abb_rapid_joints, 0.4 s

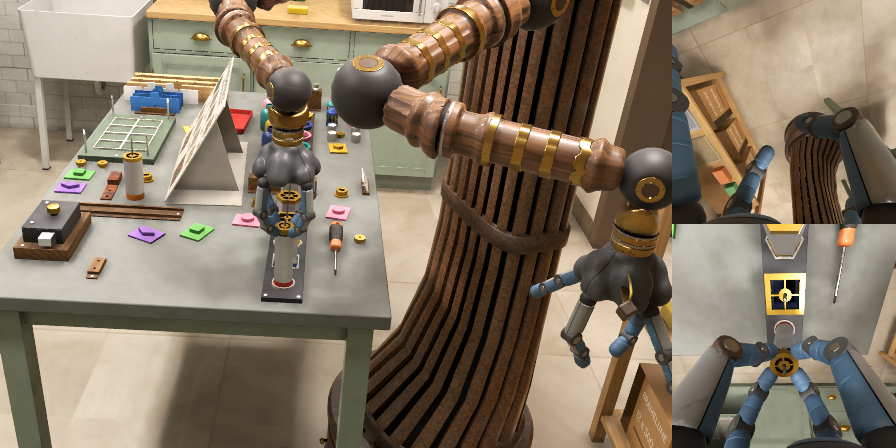R joints 7 77 -102 100 75 -81 -18, 517 160 155, 0 0 -100, -41 91 0, 31, tips 0 -25 178, 25 0 178, 0 26 178, -25 0 178. L joints 20 78 99 116 -75 -87 49, 209 738 208, 0 0 -100, 99 11 0, 45, tips 0 33 179, 145 0 158, 0 -32 179, -146 0 158. Torso joints 523. Base. Camera 928 1402 872, -34 -81 -48, -93 35 6
T_ROB_R: MoveAbsJ [6.6,77.4,-101.7,100.4,75.1,-81.0,-17.9], vmax, fine, tool0;
T_ROB_R: g_MoveTo 31.4;
T_ROB_R: Set_thumb [0.0,-25.0,178.0];
T_ROB_R: Set_index [25.5,0.3,178.1];
T_ROB_R: Set_middle [-0.1,26.0,178.2];
T_ROB_R: Set_ring [-25.5,-0.2,178.2];
T_ROB_L: MoveAbsJ [19.5,78.2,99.0,116.3,-75.2,-87.3,49.1], vmax, fine, tool0;
T_ROB_L: g_MoveTo 45.4;
T_ROB_L: Set_thumb [0.0,32.9,178.6];
T_ROB_L: Set_index [145.4,0.0,158.0];
T_ROB_L: Set_middle [0.4,-32.1,179.1];
T_ROB_L: Set_ring [-145.7,0.1,157.8];
Set_torso [523.4];
Set_base [0.0,0.0,0.0];

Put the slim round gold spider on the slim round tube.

T_ROB_R: MoveAbsJ [6.5,77.3,-102.6,100.0,74.9,-80.0,-17.9], vmax, fine, tool0;
T_ROB_R: g_MoveTo 16.3;
T_ROB_R: Set_thumb [0.0,-13.0,171.6];
T_ROB_R: Set_index [6.6,1.7,168.1];
T_ROB_R: Set_middle [-1.3,6.9,168.1];
T_ROB_R: Set_ring [-7.2,-1.6,169.0];
T_ROB_L: MoveAbsJ [19.5,78.1,99.0,116.3,-75.1,-87.3,49.1], vmax, fine, tool0;
T_ROB_L: g_MoveTo 45.5;
T_ROB_L: Set_index [144.6,0.0,158.7];
T_ROB_L: Set_middle [0.4,-32.1,178.8];
T_ROB_L: Set_ring [-145.9,0.1,158.1];
Set_base [-0.1,0.2,0.0];
